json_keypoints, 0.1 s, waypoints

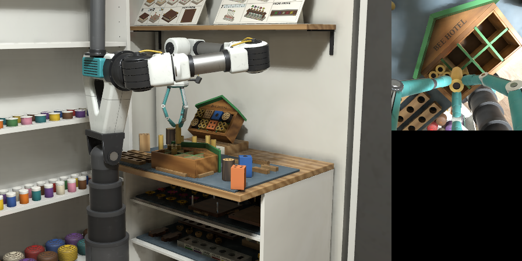R 306 -30 1022, 1 0 -100, -89 -45 -1, 17, tips 0 -15 199, 13 7 199, -12 7 199. Base. Camera -899 -1743 1370, 59 79 -18, 80 -60 0
{"arm": {"points": [305.2, -30.3, 1142.1, 322.6, -22.1, 1022.2, 289.6, -38.7, 1022.0], "thumb": [0.0, -15.5, 198.6], "index": [13.3, 7.4, 198.9], "middle": [-12.2, 6.9, 199.3]}, "base": [0.0, 0.0, 0.000]}

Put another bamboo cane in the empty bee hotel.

{"arm": {"points": [271.4, -58.4, 1135.3, 281.4, -53.5, 1015.2, 261.6, -64.4, 1015.3], "thumb": [0.0, -5.5, 195.5], "index": [-0.1, -0.3, 193.5], "middle": [2.0, -0.9, 193.9]}, "base": [0.0, -0.4, 0.000]}
